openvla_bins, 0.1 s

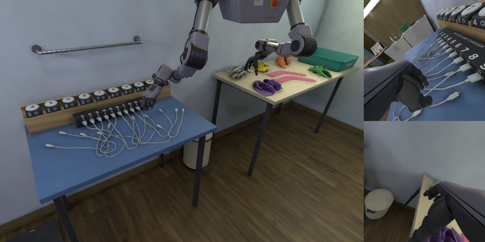R 483 -349 1501, -4 84 54, -38 -51 77, 96, tips 15 -12 123, 26 105 124, 5 106 125, -16 106 122, -40 102 103. L -188 -80 1238, -7 85 52, 68 -34 65, 24, tips 15 -27 124, 22 -66 125, 5 -66 125, -11 -40 66, -27 -38 59. Base. Camera 695, 4 -84 -54

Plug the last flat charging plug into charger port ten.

128 128 128 128 128 128 255 128 128 128 128 128 128 128 128 128 128 128 128 128 128 128 136 125 134 128 137 134 64 128 128 128 128 128 128 128 128 128 128 128 128 128 128 128 128 128 128
